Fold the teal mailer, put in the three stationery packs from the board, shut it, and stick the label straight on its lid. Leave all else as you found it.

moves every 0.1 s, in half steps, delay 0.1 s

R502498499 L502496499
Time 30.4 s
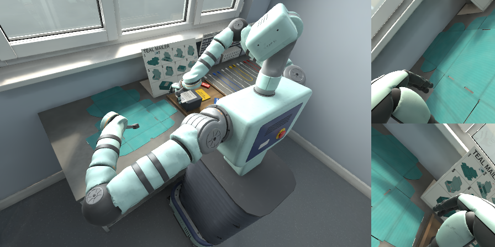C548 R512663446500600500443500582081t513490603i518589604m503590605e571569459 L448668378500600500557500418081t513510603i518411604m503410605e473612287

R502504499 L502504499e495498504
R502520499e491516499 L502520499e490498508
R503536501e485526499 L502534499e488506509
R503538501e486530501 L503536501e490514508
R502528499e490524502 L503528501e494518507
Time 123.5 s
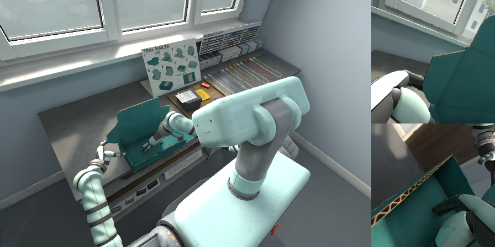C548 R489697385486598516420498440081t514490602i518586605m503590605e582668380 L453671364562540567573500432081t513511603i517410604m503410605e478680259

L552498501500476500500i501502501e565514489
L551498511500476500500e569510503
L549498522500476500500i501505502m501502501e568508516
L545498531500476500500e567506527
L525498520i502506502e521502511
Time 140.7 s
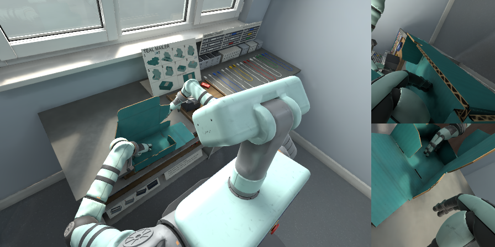C548 R510690440489598514421500439081t513489603i518589604m503589605e581648399 L476697373483596522421500439081t513509603i517411604m504408605e450660280

hold
Li503502501m500501501
hold
hold
R507500479498500499500
R514504457496500498500 Lt504496500i503502501m500499500
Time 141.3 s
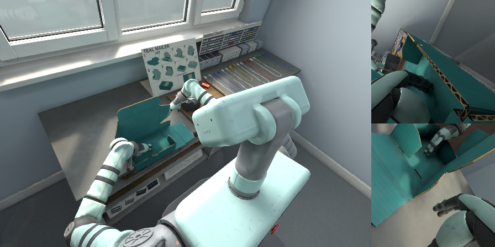C548 R510690440490598514421500439081t513489603i518589604m503589605e581648399 L476697373483596523421501439081t513509603i517410604m504411605e450660280

R520504450495500497500 Lm499499500
R524502451
R526502452
R522502451498498499500 Li503503501
R514500448
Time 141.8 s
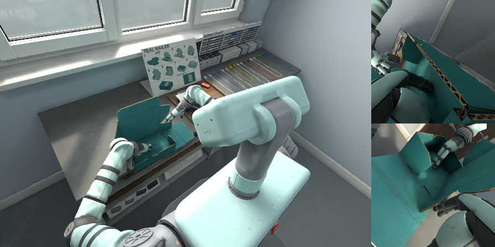C548 R516691427491599512421500439081t513489603i518589604m503589605e593655395 L476697373483596523421500439081t513509602i518410604m503410605e450660280

R503500447500500500500
R491500450504500505500e512526477
R479500450507500508500 Li503504502
R469500456512498511500
R461500463517498511500m501502499
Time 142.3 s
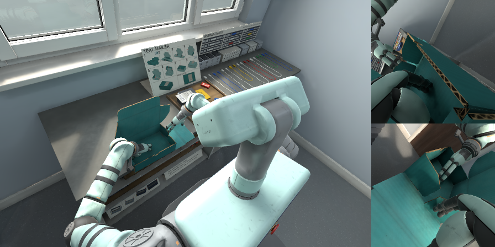C548 R516691414489598514421500439081t513489603i518589604m503589606e599661389 L476697373483596523421501439081t513509602i518410604m503410605e450660280

R455500474518500514500 Lm501500501
R449500484519500515500
R449500498518500514500 Li503504502
R453498507514500512500m499502500
R471498507510500507500
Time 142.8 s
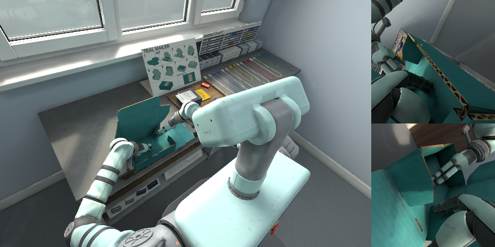C548 R502691408476592531421500439081t513489603i518589604m504589605e594666383 L476697373483596523421501439081t513509602i518411604m503410605e450660280

hold
Li502504502
Lm501500500
Rm498502500
hold
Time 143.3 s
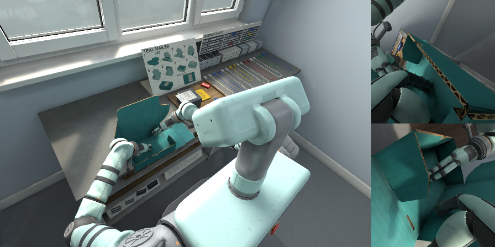C548 R499691409473590535421500439081t513489603i518589604m505590605e592667382 L476697373483596523421501439081t513510602i518411604m503410605e450660280

Lm501500500
Rm497502499 Li501504501
hold
R501500498498500499500
R516498495493500496500e508502498
R535498494489500492500
R545498497486500488500 Li501503501
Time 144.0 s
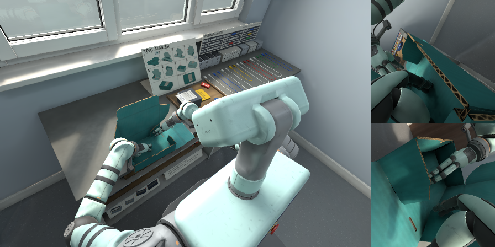C548 R501691408475592532421500439081t513489603i518589604m502591604e593667382 L476697373483596523421501439081t513510602i518412604m503410605e450660280

R546498504484502487500m500499501
R543498514484502487500
R538498523483500489500m501499501
R533498531483500489500m501499500 Li501502501m502500500
R535498532488500489500m501499500
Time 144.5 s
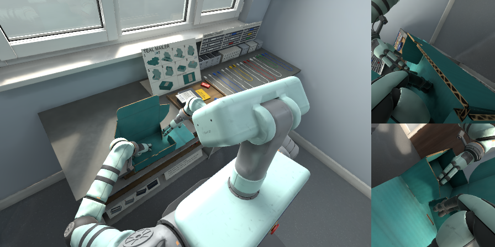C548 R513691411486597518421500439081t513489603i518589604m502591605e599663387 L476697373483596523421501439081t513510602i518412604m503410605e450660280

R558494511507500504500m501499500e551504484
R580490486529500522500e598530439
R593490475539500530500e614538409
R594490473540500531500e606534391
R590492476540500531500e591528376
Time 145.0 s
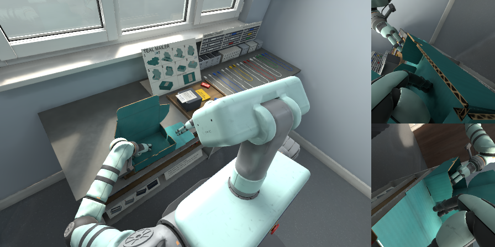C548 R532689410473590535421499439081t513489603i518589604m503590605e618665378 L476697373483596523421501439081t513509602i518411604m504410605e450660280

R585498477540500531500e573524364
R566514479540500531500e543526357
R547530480541500529500e512526359 Lm501501501
R538540480541500529500e492520366
R533546481539502528500
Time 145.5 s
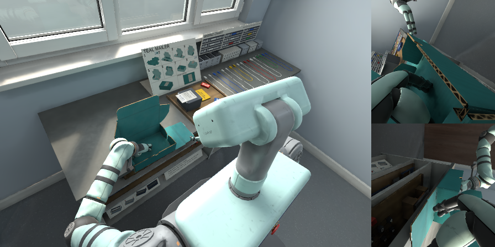C548 R550692405450559563421499438081t513489603i518589604m503590605e633672341 L476697373483596523421501439081t513509602i518411604m504410605e450660280

R523562487536502526500
R513574493532500521500e468510449 Lm500501500
R505548498518500512500e485504481
R502516501e497500496
Re501500498 Li502503501
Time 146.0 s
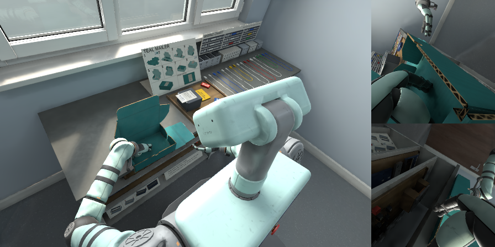C548 R554705403442531575421499439081t513489603i518589604m503590605e627675322 L476697373483596523421501439081t513509602i518411604m504410605e450660280

Lm500501501
hold
R500498500
Li502504501
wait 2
Li502504502
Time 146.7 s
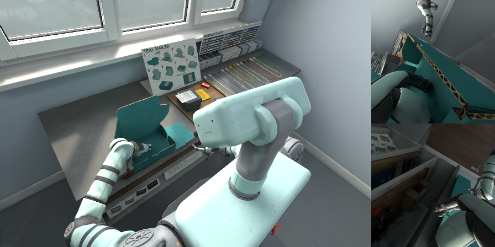C548 R554705403442531575421500439081t513489603i518589604m503590605e627675322 L476697373484596523420501439081t513509602i517410604m504410605e450660280

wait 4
Lm500502500
hold
hold
Li503504502
hold
hold
Lt504496501
hold
hold
Lm500501501
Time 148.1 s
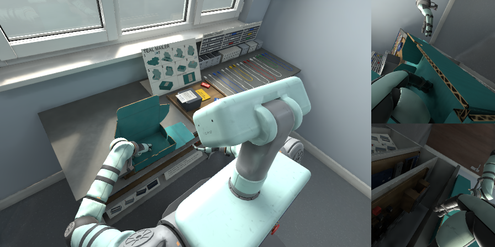C548 R554705403442531575421500439081t513489603i518589604m503590605e627675322 L476697373484596523421501439081t513510602i518411604m504411605e450660280

R492498511
R471502537
R460492549498498499500
R472462535495494497500
R485440519488490496500
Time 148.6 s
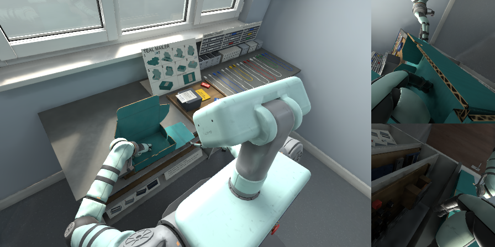C548 R548704411441532574422499438081t513489603i518589604m503590605e625677329 L476697373484596523421501439081t513510602i518412604m504411605e450660280

R482434513480486494500
R474438511473482490500 Li503502501
R465444511470482488500
R458452507465482488500
R455458503464482490500m499500500
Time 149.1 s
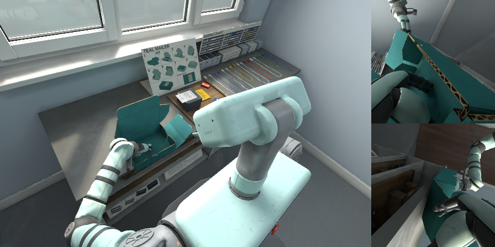C548 R541689413435552555432491428081t513489603i518589604m504589605e633671351 L476697373484596523421501439081t513510602i518411604m504411605e450660280

R452462501464484490500 Lm500500501
R449468498464486490500m499501500
R446476494464486492500
R444482490463486494500m499501499 Lm499500500
R444488490464486492500m499501499 Li502502501
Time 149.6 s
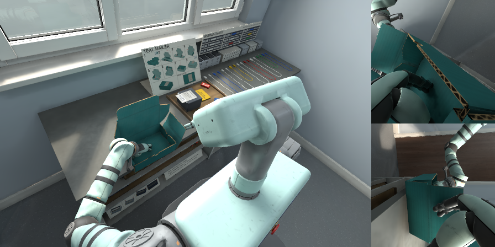C548 R529682412434570527440473425081t513489603i518589604m504589606e627662375 L476697373484596523421501439081t513510602i518411604m504411606e450660280

R442494489464488492500
R445496489463490494500
R451490485463492494500
R458486482465494493500
R459496480467496494500i499502499m501500500
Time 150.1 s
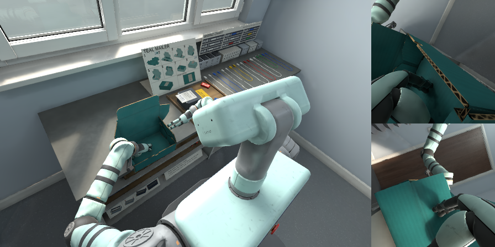C548 R514680408438578493445451432081t513489603i518587605m503590605e611659387 L476697373484596523421501439081t513510602i518411604m503410605e450660280

R456510476471498496500i499504499
R456520476475498496500
R459530478477498497500i500504499m500501501
R467538482481498501500 Lm501500500
R473534488486500504500
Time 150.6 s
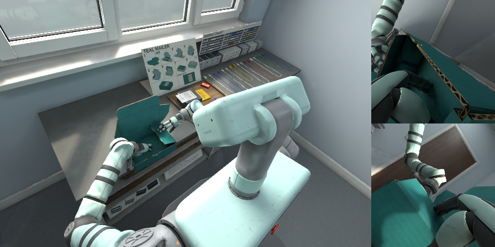C548 R502684401442575467446435447081t513489603i517591604m504590605e598661389 L476697373484596523421501439081t513510602i518411604m503410605e450660280

R486518492
Rm500499500
R500500500500500500500
Ri501500500
Ri501500500m500499500
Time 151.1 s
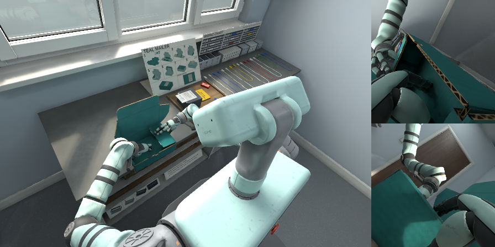C548 R500687399441572464447431450081t513489603i518590604m504590605e593663386 L476697373483596523421501439081t513509602i518411604m503410605e450660280

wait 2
Ri499500500m500499500 Li501502500
Lm501501499
hold
Ri500499500 Lm501501500
hold
Rm500498500
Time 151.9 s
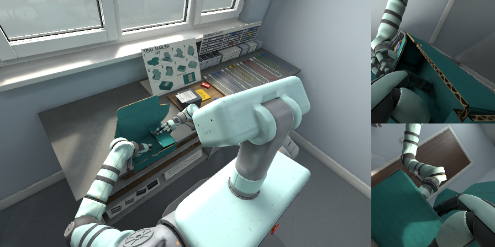C548 R500687399441572464447431450081t513489603i517590604m504590605e593663386 L476697373483596522421500439081t513510602i518411604m504411604e450660280

Ri501500500m500499500
hold
Rm500501500 Li502501500m500500501
Li502500500
Li502500499
Li502499499
Rt500502500i500499500m500498500 Li502499499
R500498500499500502500t500505501m500495500 Li502498499
R501496503497500505500t500505501m500495500
Rt500508501m500495500 L499506497i502497498m500499501
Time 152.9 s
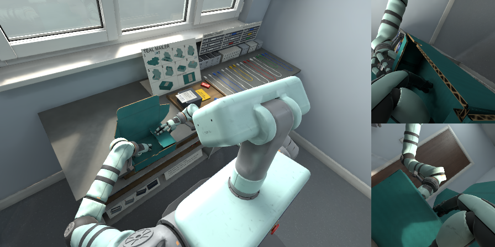C548 R500687399441572463447431450081t513491604i518587605m504588605e593663386 L476697373483596523421501439081t513510602i518411604m504411605e450660280

R500500500500500500500t500507501m500495500 L500494496i502497498
R498502499503500495500t500502500m500495500 L503482495i502497498m500500501
R499502497507500490500t500508501i500496501m500497500 L504472493t501499501i502497498
R500500496510502490500 L504474497t497503501i499499499m500501499
R500502496508502489500t500508501i500497501m500498501 L502484508
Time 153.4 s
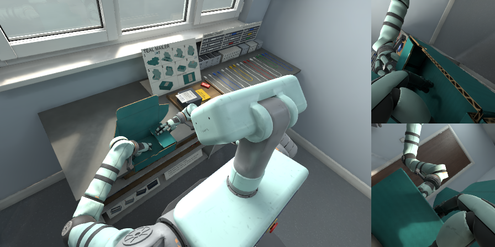C548 R500688400442573465446433449074t513497604i518584606m504582605e594663387 L477694373483596522421500439081t516506603i519411604m504410606e449659280

R499504497508502489500m500498500 L502492508500498500500i498499500
R500504500508502489500i500499500 L501496503t499502500
R501502498508502489500i500497500
R499502497508500489500m500498500 Lt499501500
R498502499507500490500t500503500
